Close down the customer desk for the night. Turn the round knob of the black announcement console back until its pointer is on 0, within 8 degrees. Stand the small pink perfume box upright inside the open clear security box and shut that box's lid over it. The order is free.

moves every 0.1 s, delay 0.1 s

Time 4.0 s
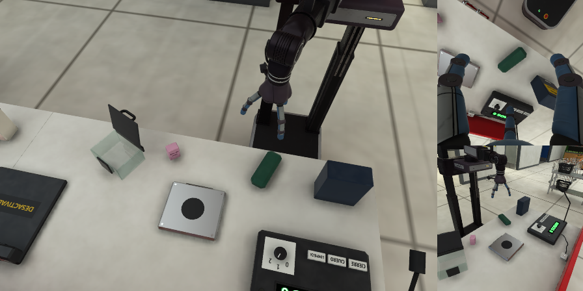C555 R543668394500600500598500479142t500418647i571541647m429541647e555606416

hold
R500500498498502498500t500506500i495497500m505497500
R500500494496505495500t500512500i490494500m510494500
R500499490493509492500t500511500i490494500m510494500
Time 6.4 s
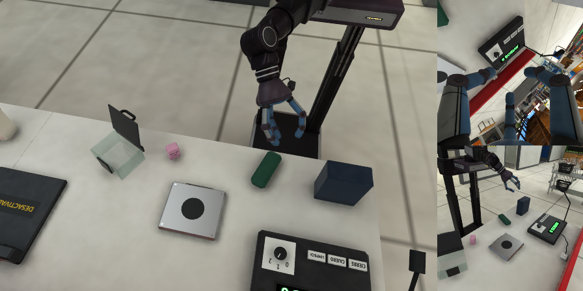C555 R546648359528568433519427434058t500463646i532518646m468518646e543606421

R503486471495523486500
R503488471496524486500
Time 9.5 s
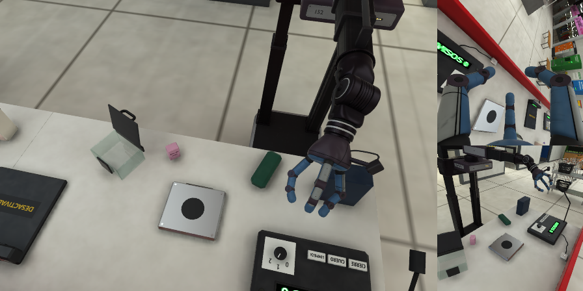C555 R550638308460551424411457518060t500462647i533519646m467519646e580606379

R500516500e500516500
R500522500e500522500
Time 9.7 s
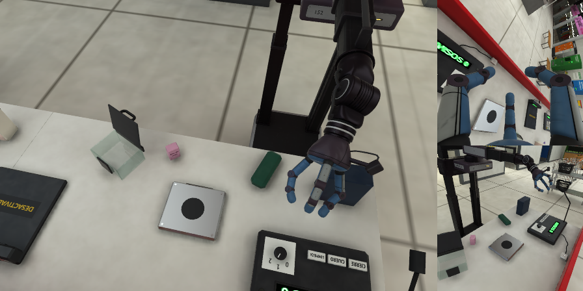C555 R550638308460551424411457518060t500462647i533519646m467519646e580607379

R500527500e500526500
R500532500e499529499
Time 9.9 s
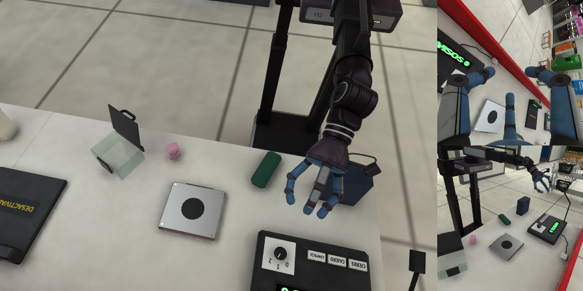C555 R550641308460551424411457518060t500462647i533519646m467519646e580610379

R500537500e499531498
R500538500e499532498
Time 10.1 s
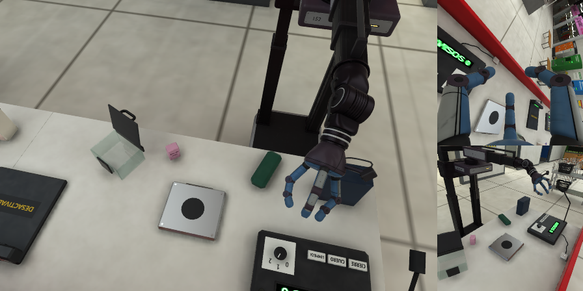C555 R550646308460551424411457518060t500462647i533519646m467519646e580614379

R499538500e499532498
R499537500e499532499
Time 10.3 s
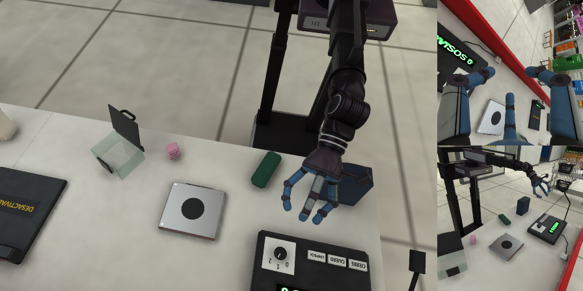C555 R550651308461552424411457517060t500462647i533519646m467519646e580619379

R500536500e500532499
R500535500e500532499
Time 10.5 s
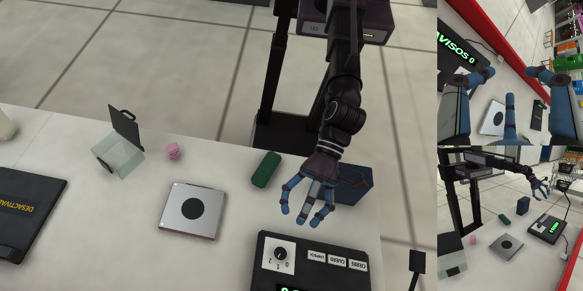C555 R550656308461552424411457517060t500462647i533519646m467519646e580624379

R500535500e500532500
R500535500e500532500
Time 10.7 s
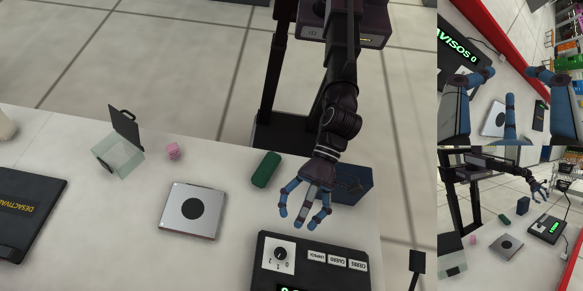C555 R550661308461552424411457517060t500462647i533519646m467519646e580629379

R500535500e500532500
R500535500e500532500
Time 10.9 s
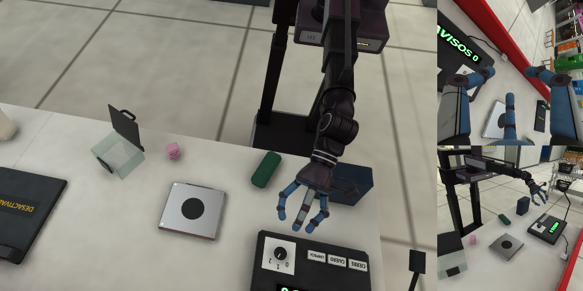C555 R550666308461552424411457517060t500462647i533519646m467519646e580634379

R500535500e500532500
R500535500e500532500
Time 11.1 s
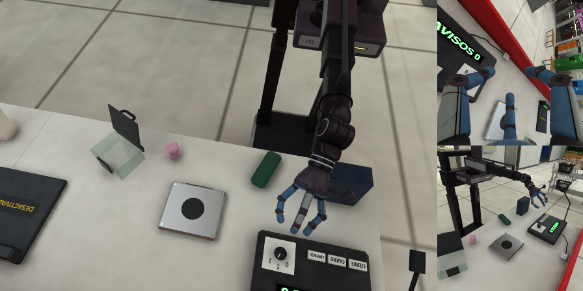C555 R550671308461552424411457517060t500462647i533519646m467519646e580639379

R500535500e500532500
R500536500e500532499
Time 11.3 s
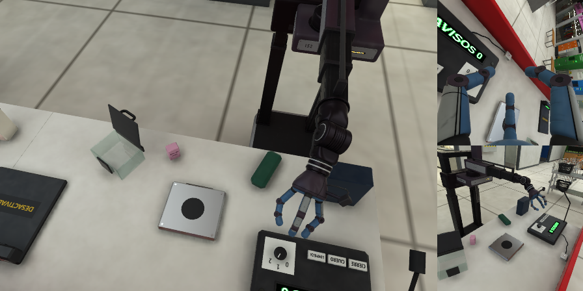C555 R550676308461552424411457517060t500462647i533519646m467519646e580644379

R500535500e500532499
R500536500e500532499
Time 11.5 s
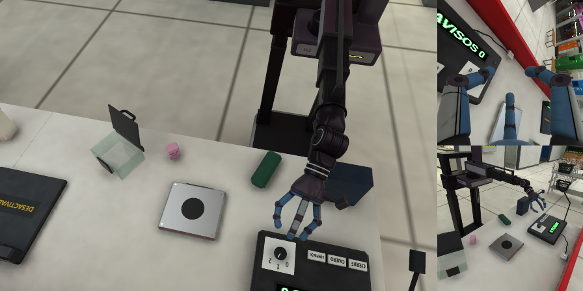C555 R550681308461552424411457517060t500462647i533519646m467519646e580649379

R500535500e500532499
R500535500e500532500
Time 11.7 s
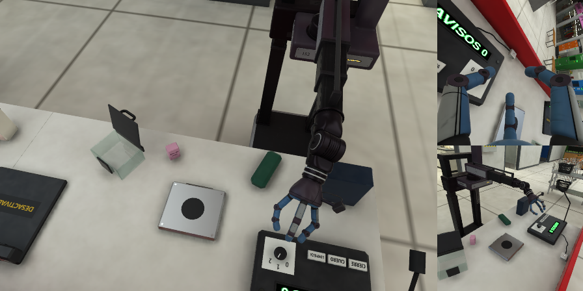C555 R550686308461552424411457517060t500462647i533519646m467519646e580654379

R500535500e500532500
R500535500e500532500
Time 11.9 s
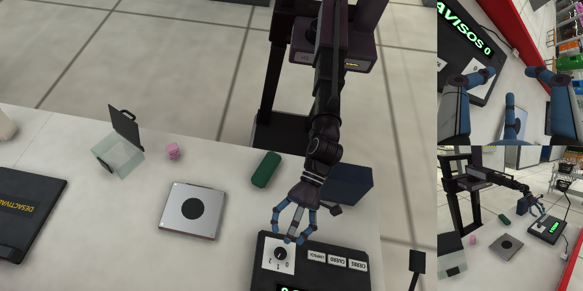C555 R550691308461552424411457517060t500462647i533519646m467519646e580659379

R500535500e500532500
R500533500e500532500
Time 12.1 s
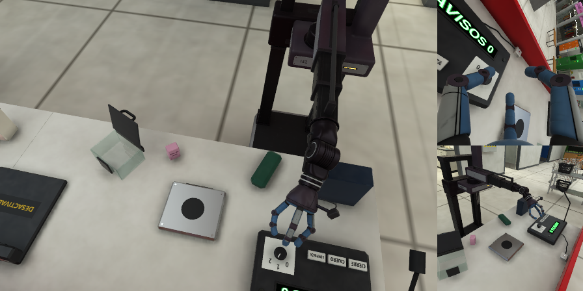C555 R550696308461552424411457517060t500462647i533519646m467519646e580664379

R500529500e501532501
R500524500e501527502
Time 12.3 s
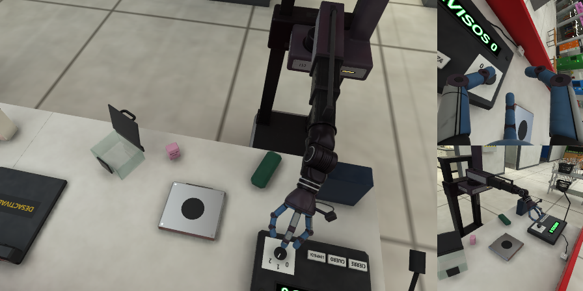C555 R550701308461552424411457517060t500462647i533519646m467519646e580669379

R500518500e501520501
hold
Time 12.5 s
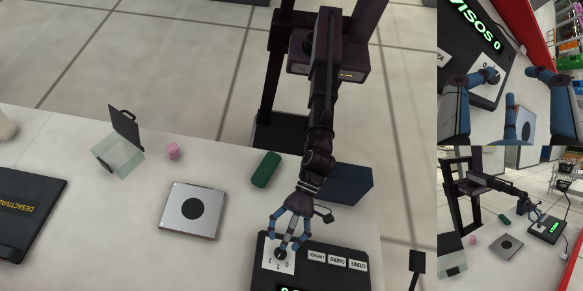C555 R550705308460551424411457517060t500462647i533519646m467519646e580674379

hold
hold
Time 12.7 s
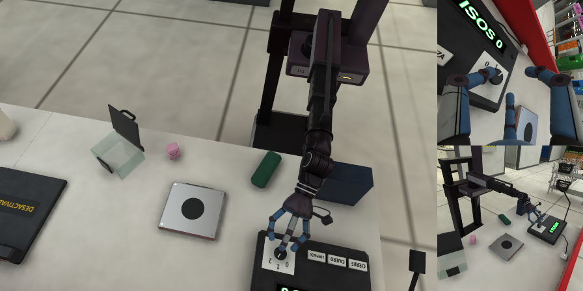C555 R550708308460551424411457518060t500462647i533519646m467519646e580676379

hold
R500506496503500499500t500504500i497499501m503499501
R500513493506500497500t500505500i496498501m504498501
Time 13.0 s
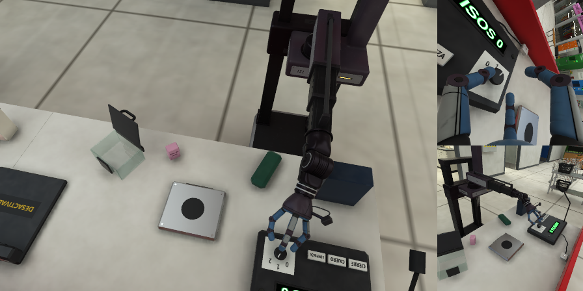C555 R550708308460551423411457518060t500462647i533519646m467519646e580677379

R499519489509500495500t500505500i496498500m504498500
R498521486511500494500t500505500i495497500m505497500
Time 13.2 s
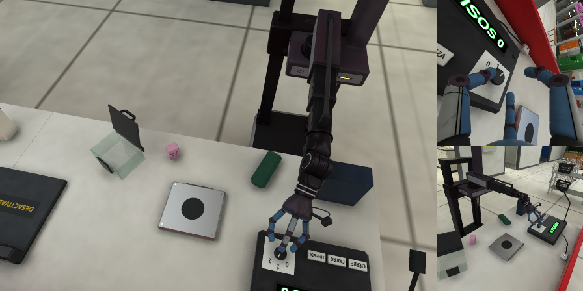C555 R550709307461552425411457517055t500465647i531518647m469518647e580677378

R497519486511500494500t500505500i495497500m505497500
R496516487509500495500t500505500i495497500m505497500
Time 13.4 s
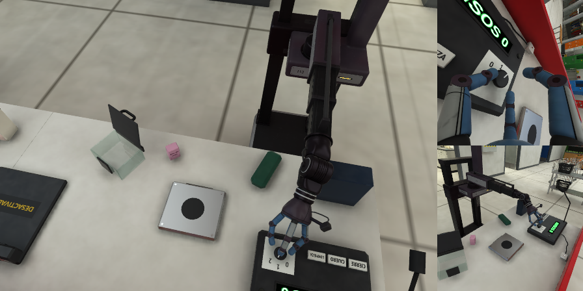C555 R550712306462557427410459515049t500468647i529516647m471517647e579677375

R497511492506500497500t500505500i495497500m505497500
Rt500501500i495497500m505497500
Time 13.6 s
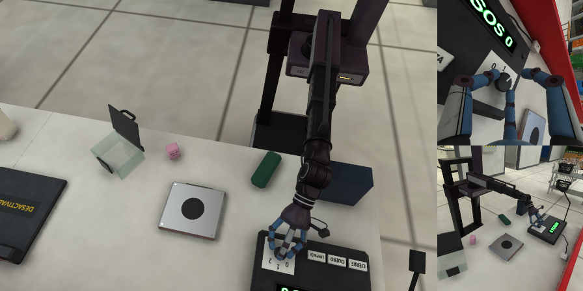C555 R549715304464562431409461512042t500471647i525515647m475515647e578677370

Ri495497500m500499500
Rt500500499i495497499
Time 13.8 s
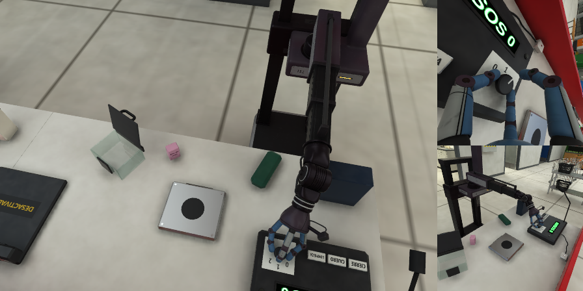C555 R549716303465565432408462511039t500472647i523513647m476515647e577677369

Ri495497499m499499499
Ri495497500
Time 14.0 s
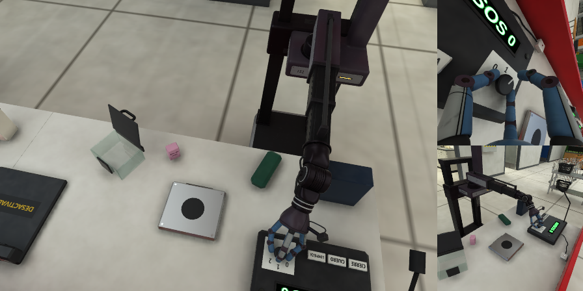C555 R549717303465565433408462511038t500471647i520511647m476515647e577677368

hold
Ri496498500
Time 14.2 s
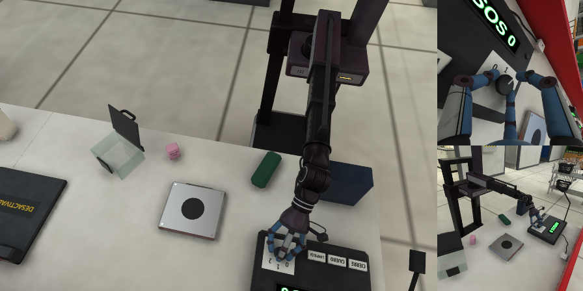C555 R549717303465565433408462511036t500471647i517510646m475515647e577677368

Ri496498500
Ri496498500
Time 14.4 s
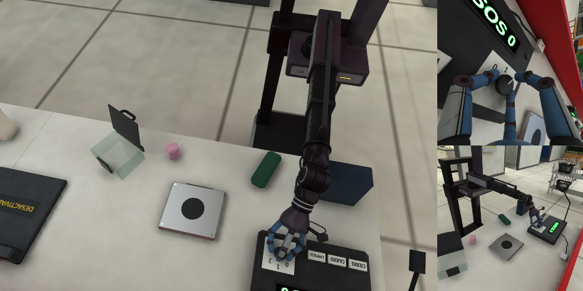C555 R549717303465565433408462511034t500471647i515508647m475515647e577677368

Ri496498500
Ri496497500
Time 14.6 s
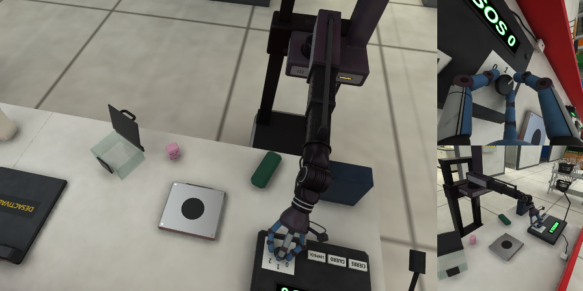C555 R549717303465565433408462511033t500471647i512507647m475515647e577677368

Ri496497500
Ri495497500
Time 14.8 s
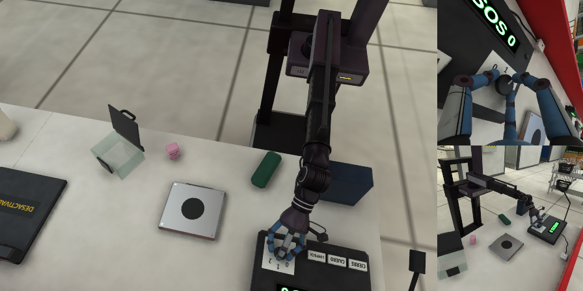C555 R549717303465565433408462511031t500471647i510506647m475515647e577677368

Ri495497500
Ri498499499m502498500
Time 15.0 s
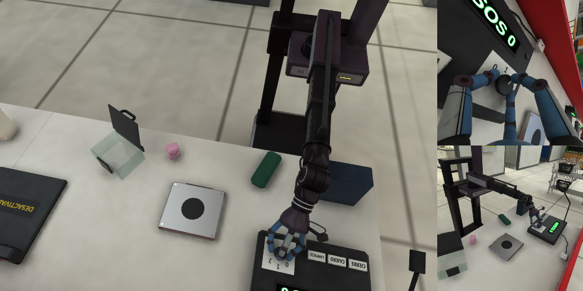C555 R549717303465565433408462511029t500471647i508504647m475515647e577677368

Rt500505499i494497496m506496498
R500501500500499500500t500507498i492496494m509494497
R500500500500495500500m508495497
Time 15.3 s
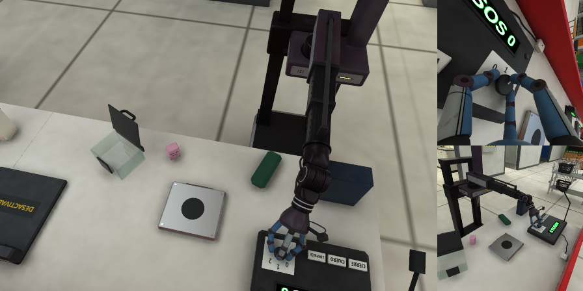C555 R549717303465565433408462511027t500471647i507504647m476514647e577677368

R499500500500490500500i494496496
R499501500500484500500i495497497
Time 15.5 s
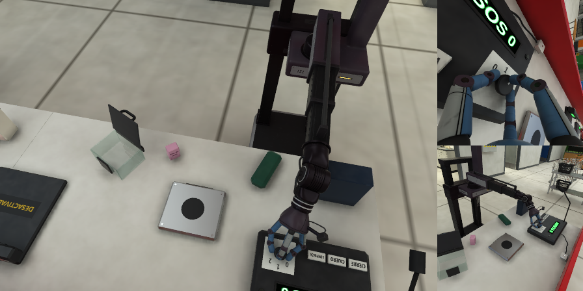C555 R549717303466565432408462509026t500472646i506503646m476514647e576677368

R499501500500479500500m507495497
R499500500500476500500
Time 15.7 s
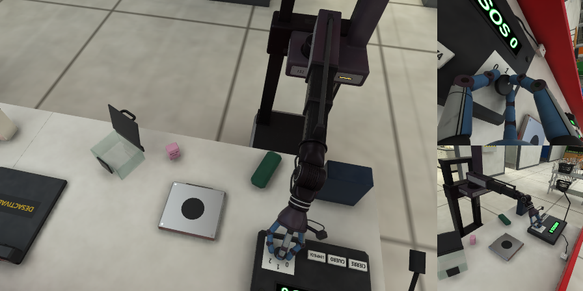C555 R549717302472565429408462502026t500472646i506503646m476514647e574677370

R499500500500474500500t500507498i494496497m508494497
R499500500500473500500t500508497i493495495m509493496
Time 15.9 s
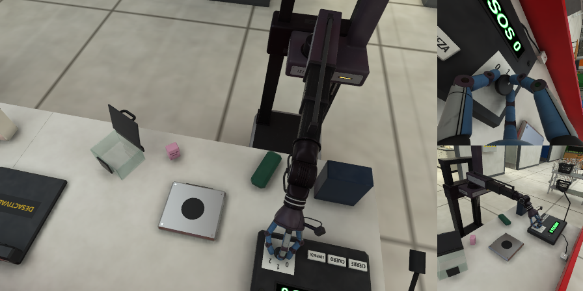C555 R549717302481565427408462490026t500472646i506503646m477514646e570677371

R499500500500472500500t500509497i492495495m510493496
R499500500500472500500
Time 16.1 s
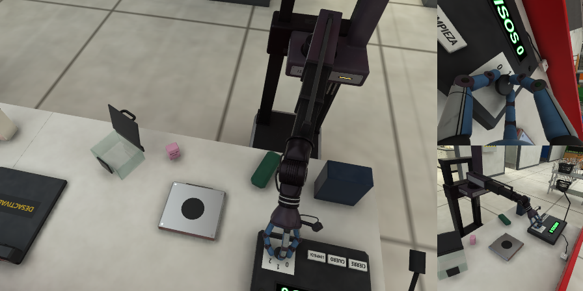C555 R549717302491565425410462478025t500472646i506503646m477514646e564677372

R499500500500472500500
R499500500500472500500m510492495
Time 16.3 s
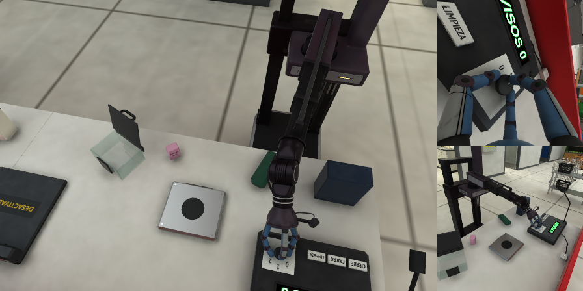C555 R549717302502565424414462465025t500472646i506503645m477514646e559677372

R498500500500472500500
R498500499500472500500
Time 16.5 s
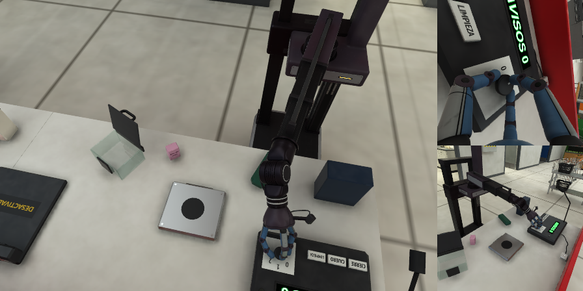C555 R550717302513565425420462453025t500472646i506503645m477514646e553677372

R499500500500472500500
R499500499500473500500
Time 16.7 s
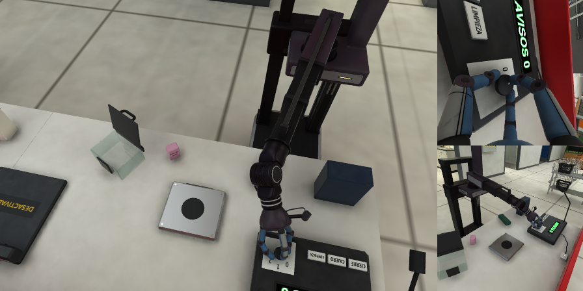C555 R550717302524565428428462442025t500472646i506503645m477514646e547677370

R499500500500473500500
R499500500500473500500t500506498i497497498m506494497
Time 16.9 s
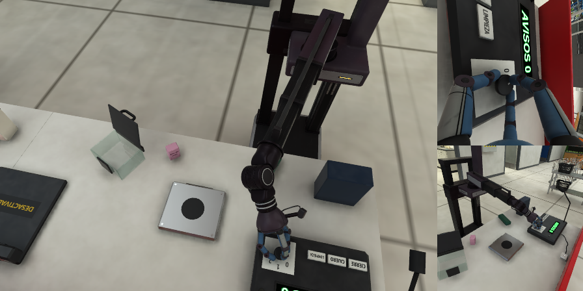C555 R550717302534565432437462432025t500472646i506503645m477514646e542677367

R499500500500473500500
R499500499500475500500i496496498m507494497
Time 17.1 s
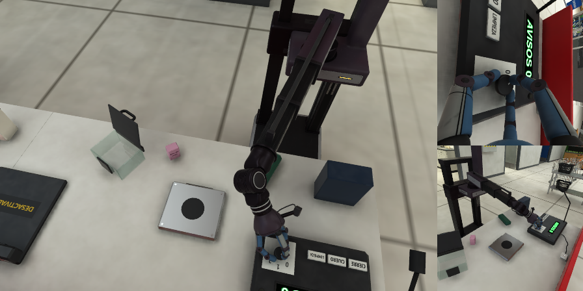C555 R550717303543565437447462424026t500472646i506503645m476514646e536677364

R499500499500478500500i497497498m507494497
R499500499500482500500
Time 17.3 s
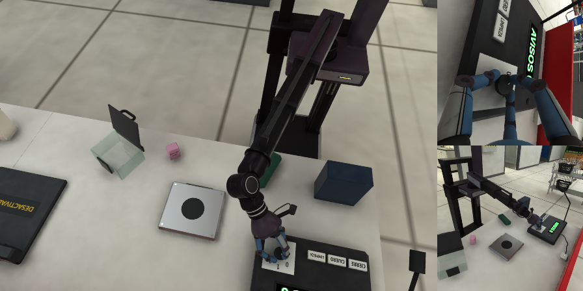C555 R550717303551565443458462418026t500472646i506503646m476514646e532677361

R499500500500486500500
R499500500500491500500
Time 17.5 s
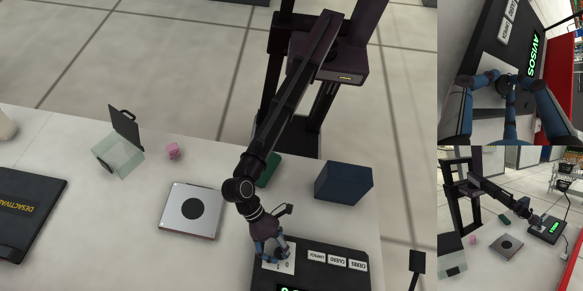C555 R550717303556565448466461414026t500472646i506503646m476514646e528677357

hold
hold
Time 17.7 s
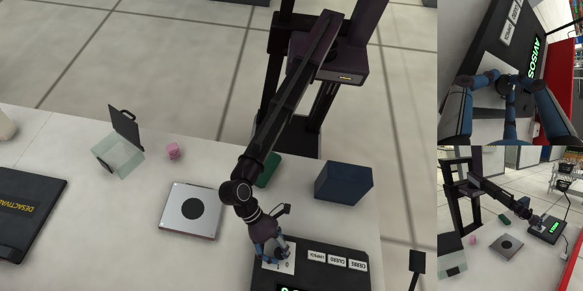C555 R550717303558565451470462413026t500471647i506503645m476513646e526677355

hold
Rt500508497i496496498m509494497
Rt500509496i495495497m510493496
Rt500507497i496496497m508495497
Rt500502499i499499499m503498499
Rt500499500i501501500m499500500
Rt500499500i501501500m499501500
Rt500498500i502501500m498501500
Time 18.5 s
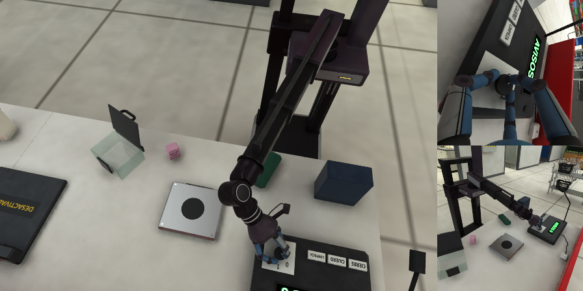C555 R550717303559565452471461413028t500470647i507504646m475514646e526677355

R500501500t500498500i502501500m498501500
Rt500495500i507504500m495503500
Rt500490500i517510501m491506500
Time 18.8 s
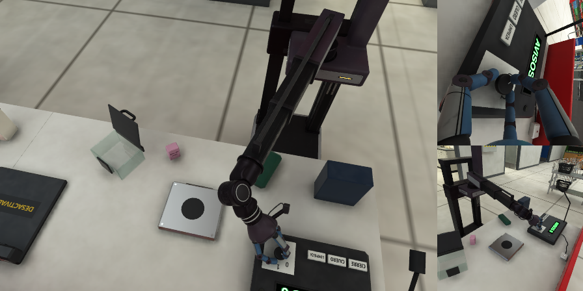C555 R550717303559565452471462412031t500468647i508504646m474515646e526677355

Rt500490500i522513501m490506500
Rt500494500i520511501m494504500
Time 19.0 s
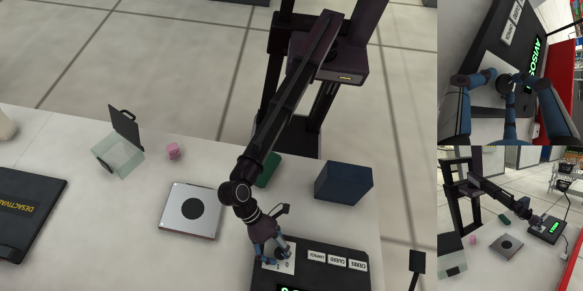C555 R550717303559565452471462412042t500464647i514508646m470517646e526677354

R500500500t500499500i512507500m499501500
Rt500502500m502499500
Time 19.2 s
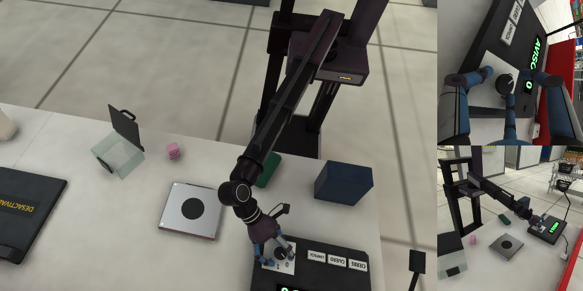C555 R550717303559565452471462412060t500458647i528516647m465520646e526677354

hold
Rt500502500m501499500
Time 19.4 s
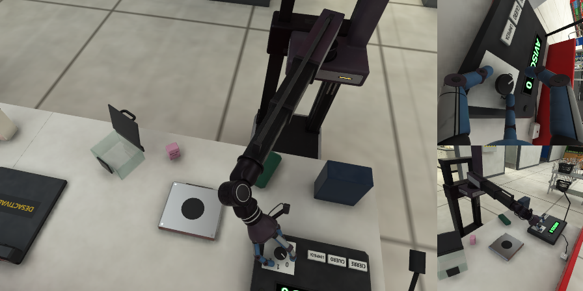C555 R550717303559565452471462412063t500459647i533519647m465520646e526677354

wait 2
R500498500
R500492500e499492499
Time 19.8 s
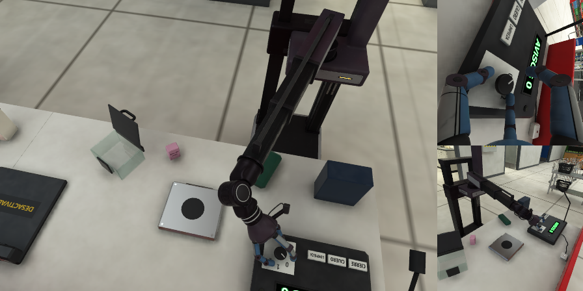C555 R550717303559565452471462412062t500461647i533519646m466520646e526677354

R500482500e499483499
R500472500e498475500
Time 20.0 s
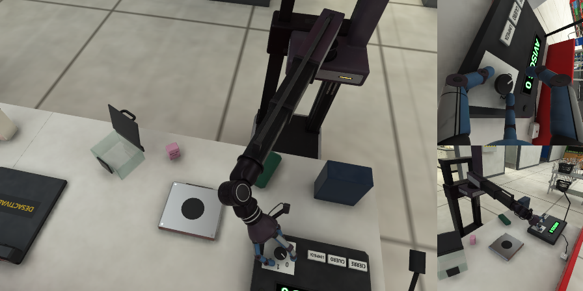C555 R550716303559565452471462412062t500461647i533519646m466520646e526676354

R500465500e498470500
R500464500e498468500
